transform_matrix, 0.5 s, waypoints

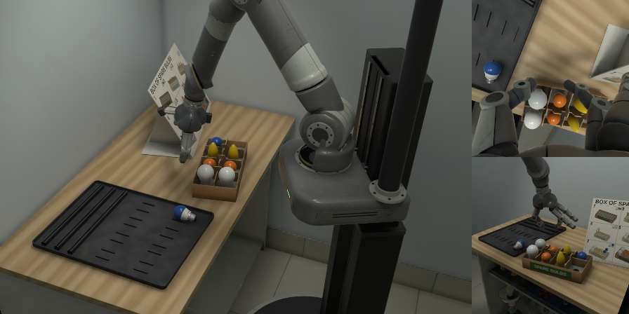R 415 -342 154, 18 -10 -98, -8 -99 8, 51, tips 0 -38 176, 30 125 156, 0 36 178, -30 124 158. Base. Camera 455 1196 1160, -11 -82 -56, -99 12 3
matrix: 0.981 -0.077 0.177 0.415 -0.061 -0.993 -0.097 -0.342 0.184 0.084 -0.979 0.154; gripper: 0.051; thumb: 0.000 -0.038 0.176; index: 0.030 0.125 0.156; middle: 0.000 0.036 0.178; ring: -0.030 0.124 0.158
base: 0.000 0.000 0.000

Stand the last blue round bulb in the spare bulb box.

matrix: 0.913 -0.314 -0.261 0.456 -0.354 -0.927 -0.125 -0.172 -0.202 0.206 -0.957 0.098; gripper: 0.050; middle: 0.000 0.035 0.178; ring: -0.030 0.126 0.157
